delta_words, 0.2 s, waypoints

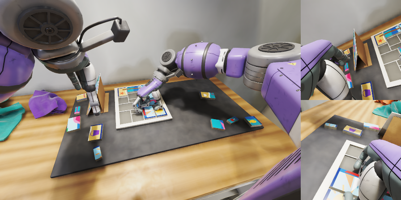R -7 376 369, 6 93 -36, -98 -2 -22, 31, tips 15 15 107, 16 78 108, 6 44 71, -10 41 63. L -148 199 253, 0 100 0, 48 0 -88, 96, tips 15 12 123, 21 -106 124, 4 -106 125, -13 -107 122. Base. Head -28 40. Camera 404, 0 64 77, 100 0 0

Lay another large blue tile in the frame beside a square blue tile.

R up 15 tipaway 0 open 1t500499500i500500500m500500500r500500500 L left 1 B500500500 E498500
